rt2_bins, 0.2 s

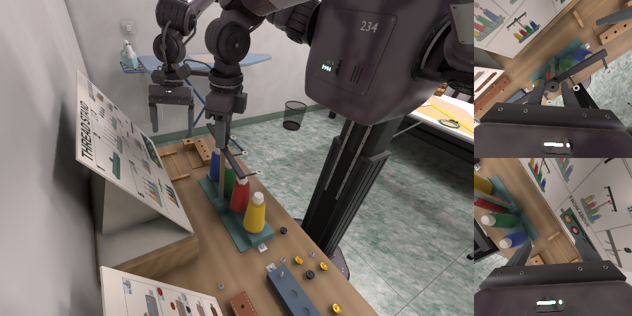R 503 -216 203, 13 23 -96, 87 -49 0, 89. L 430 -41 254, 0 0 -100, -69 -72 0, 35. Base. Camera 640 365 539, -42 -68 -60, -87 48 7

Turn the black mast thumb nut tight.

0 128 128 128 128 128 128 49 128 128 128 129 128 131 189 128 128 128
